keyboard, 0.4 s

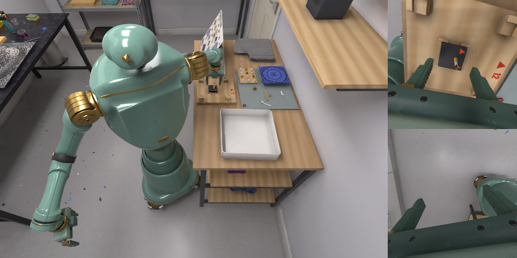R -524 955 157, -1 100 0, -34 0 94, 110. L 113 907 1009, 0 100 2, 100 0 -2, 70. Base. Camera 1797, -1 82 58, 100 2 0

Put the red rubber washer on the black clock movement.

L> d75 f6 s54 q1
